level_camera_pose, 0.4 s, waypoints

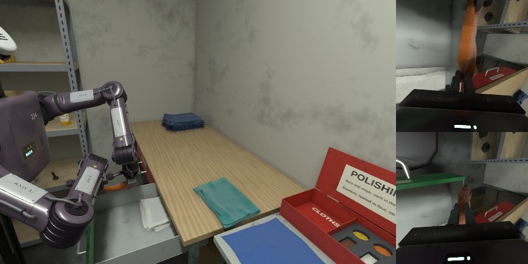R -439 605 817, -12 83 55, -42 -54 73, 12. L -316 604 876, -21 84 51, -37 -55 75, 8. Base. Camera 1441, 1 34 94, 100 -3 0
R390651454488583555458446573012 L421651469479584551463445575008 B500500500

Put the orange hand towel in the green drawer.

R397671439490586550457451576007 L428671454482587546462450578005
